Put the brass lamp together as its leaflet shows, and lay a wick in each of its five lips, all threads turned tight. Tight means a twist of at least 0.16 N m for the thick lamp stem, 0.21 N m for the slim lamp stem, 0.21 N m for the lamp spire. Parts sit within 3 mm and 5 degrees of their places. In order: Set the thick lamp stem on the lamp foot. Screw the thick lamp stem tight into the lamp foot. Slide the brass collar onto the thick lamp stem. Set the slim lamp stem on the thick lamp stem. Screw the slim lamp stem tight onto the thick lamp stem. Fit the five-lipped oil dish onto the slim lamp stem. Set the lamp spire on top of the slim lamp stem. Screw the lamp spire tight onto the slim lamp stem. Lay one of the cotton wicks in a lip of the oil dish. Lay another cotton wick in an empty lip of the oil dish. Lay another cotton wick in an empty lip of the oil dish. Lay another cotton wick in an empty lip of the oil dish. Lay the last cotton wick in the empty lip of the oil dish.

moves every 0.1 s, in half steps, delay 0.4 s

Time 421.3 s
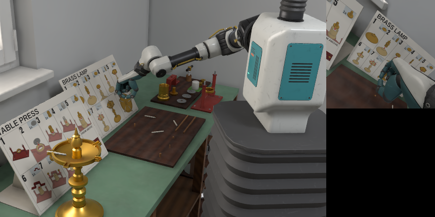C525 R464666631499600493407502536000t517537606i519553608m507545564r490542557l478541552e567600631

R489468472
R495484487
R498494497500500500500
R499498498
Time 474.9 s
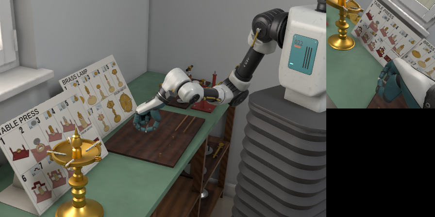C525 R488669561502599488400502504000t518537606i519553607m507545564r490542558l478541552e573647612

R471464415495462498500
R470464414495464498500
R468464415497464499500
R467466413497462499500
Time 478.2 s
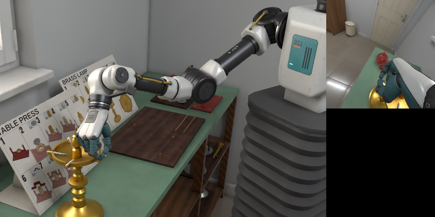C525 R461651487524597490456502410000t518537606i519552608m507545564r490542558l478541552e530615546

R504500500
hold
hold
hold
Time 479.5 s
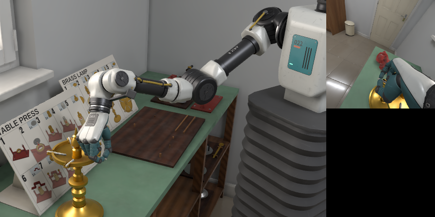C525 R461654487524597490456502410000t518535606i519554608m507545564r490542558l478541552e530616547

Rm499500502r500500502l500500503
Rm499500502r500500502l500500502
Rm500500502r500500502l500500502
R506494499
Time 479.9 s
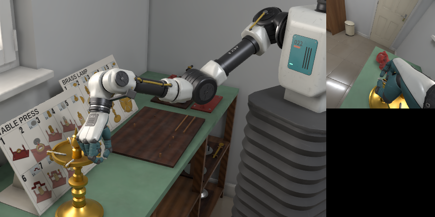C525 R461654487524597490456502410002t518534606i518559608m507544569r490542561l478540555e530616547

R511494496r500499501
R518492492m500500502r500499501l500500501
R525490491m500500501
R523492496502500503500r500499501
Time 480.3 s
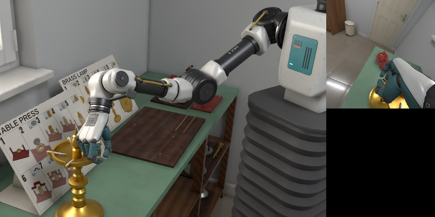C525 R461654487524597490456502410002t518535606i518559608m506544572r490542564l479539558e530616547

R521500509505498509500
R516500516506498510500
R511500515505498509500
R506500510
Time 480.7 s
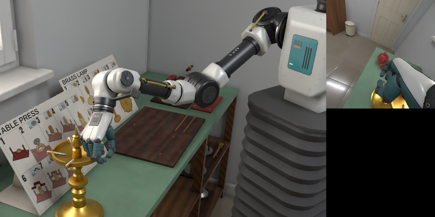C525 R465652485523597490456502410002t518535606i518559608m506544574r490541565l478539560e532618546

R501500506501500502500
R496498505
R493498504
R492498507
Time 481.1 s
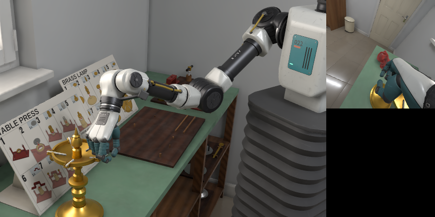C525 R467653488517598494457502410002t518535606i518559608m506544574r490540566l478539560e536624547

R491500508
R492500507
R493498504
R497498502
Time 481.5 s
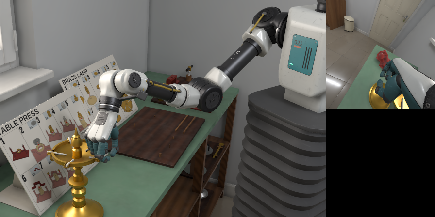C525 R465654489517598494456502410002t518535606i518559608m506544574r490540566l478539560e536624548

R499498503
hold
hold
hold
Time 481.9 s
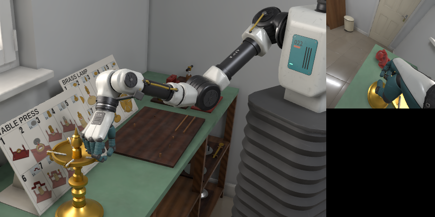C525 R463654491517598494456502410002t518535606i518559608m506544574r490540566l478539560e534622549

R505496497
R507492496
R506482499
R501472502
R499464503
R501462502
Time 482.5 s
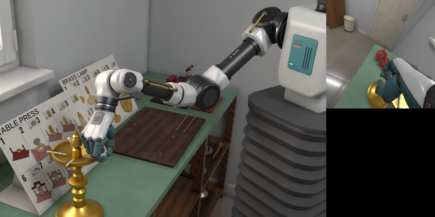C525 R463654491517598494456502410002t518535606i518559608m506544574r490540566l478539560e534622549

R502474499
hold
hold
hold
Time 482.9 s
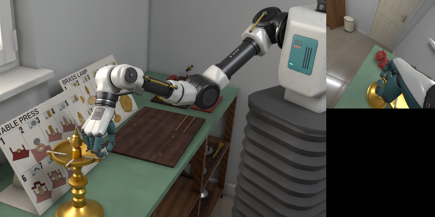C525 R463650491517598494456502410002t518535606i518559608m506544574r490540566l478539560e533621549

hold
R507494512501506502500t499488500i498512500
R510490526502514503500t497481503i497518501
R513488539502520503500i497518501
R517488546502524503500t499490501
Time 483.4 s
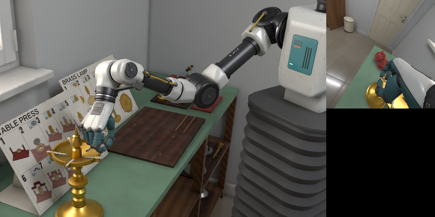C525 R463647491517598494456502410002t518535606i518559608m506544574r490540566l478539560e533620548

R519486554503528505500t500496500
R520484560504532507500
R521484562506534506500
R521486562505532504500t500499500
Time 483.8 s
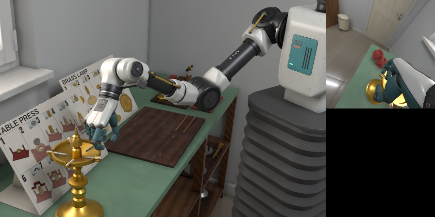C525 R464646496514599494448502414026t516519609i516575609m506544574r490540566l478539560e535625552

R521484562505532504500
R520484560505532504500
R520484560506532503500
R520486560506532503500
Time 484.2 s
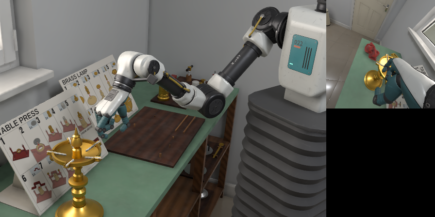C525 R467643509508599493430501429031t516515609i516579609m506544574r490540566l478539560e541634559

R519486558506532503500
R519486554506530503500
R517486546505526502500
R513488539505520502500
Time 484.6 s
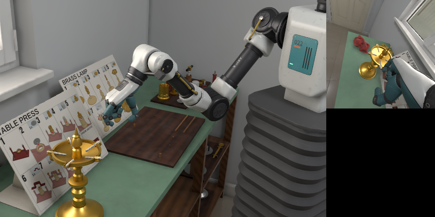C525 R471641522504600495415501448032t516514609i516579609m506544574r490540566l478539560e546640566

R509490527504514503500
R507494517503510501500
R507496508
hold
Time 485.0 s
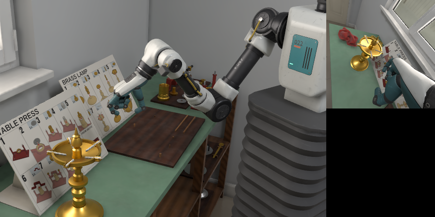C525 R474638534501600498405500468032t516514609i516579609m506544574r490540566l478539560e549642570

hold
hold
hold
hold
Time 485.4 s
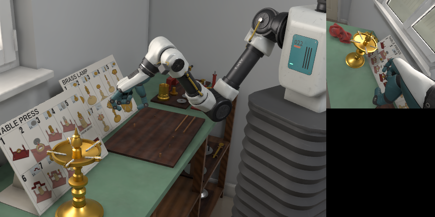C525 R475637539500600500403500476032t516514609i516579609m506544574r490540566l478539560e550643572

R501496497
hold
hold
R503498498
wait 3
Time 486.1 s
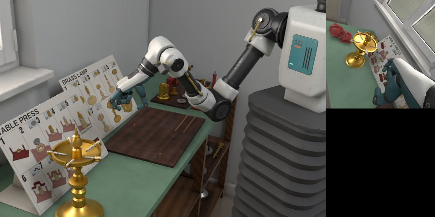C525 R475637538500600500403500475032t516514609i516579609m506544574r490540566l478539560e550643572

hold
hold
hold
hold
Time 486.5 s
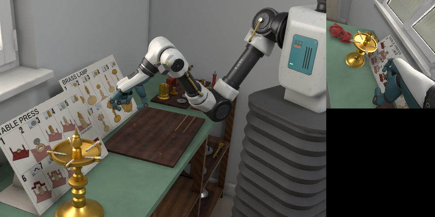C525 R475637538500600500403500475032t516514609i516579609m506544574r490540566l478539560e550643571

hold
hold
hold
hold
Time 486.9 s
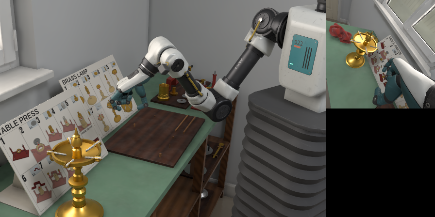C525 R475637538500600500403500475032t516514609i516579609m506544574r490540566l478539560e550643571

done
